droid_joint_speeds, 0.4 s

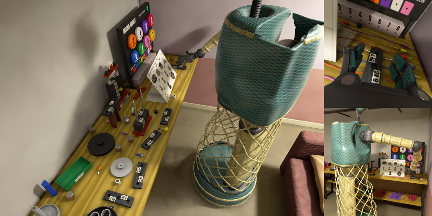R joints 77 48 53 87 110 -21 -22, 850 -259 77, 73 51 -46, 57 -82 0, 76. Torso joints 836. Base. Camera -477 1006 1194, 58 -44 -69, -65 -76 -7

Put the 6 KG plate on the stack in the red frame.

[-0.03, -0.02, 0.01, -0.03, -0.03, -0.01, 0.03, 0.32, 0.000, 0.000, 0.000, 0.000]
